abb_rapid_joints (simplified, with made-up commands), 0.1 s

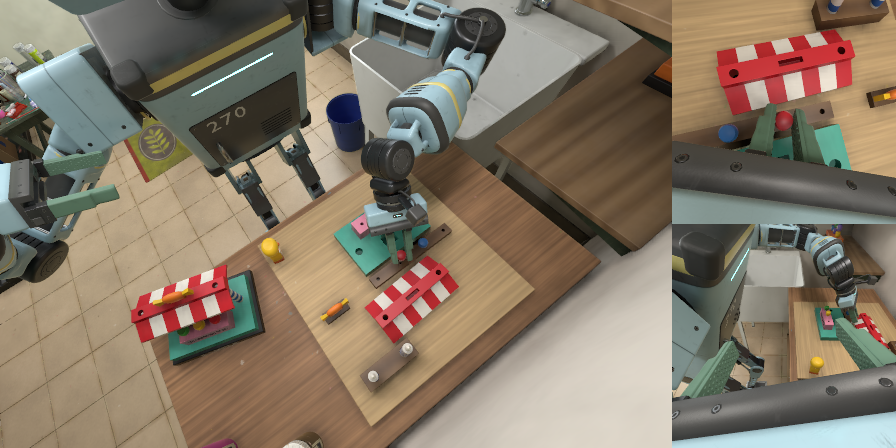R joints 44 58 25 130 -38 90 -39, 267 -258 351, -5 92 -38, 96 14 22, 110. L joints 100 37 -89 111 -130 68 59, 547 100 69, 53 -21 -82, -37 -93 0, 19. Torso joints 453. Base. Camera 710 -67 682, -44 14 -89, 53 84 -13
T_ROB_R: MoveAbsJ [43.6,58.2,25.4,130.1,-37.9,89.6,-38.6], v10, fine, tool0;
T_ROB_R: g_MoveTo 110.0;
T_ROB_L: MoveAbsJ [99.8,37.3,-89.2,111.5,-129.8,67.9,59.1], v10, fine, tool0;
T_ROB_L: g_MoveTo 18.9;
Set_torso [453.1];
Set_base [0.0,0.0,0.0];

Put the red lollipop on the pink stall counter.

T_ROB_L: MoveAbsJ [101.8,38.5,-87.8,113.8,-126.3,68.7,56.2], v150, fine, tool0;
T_ROB_L: g_MoveTo 14.0;
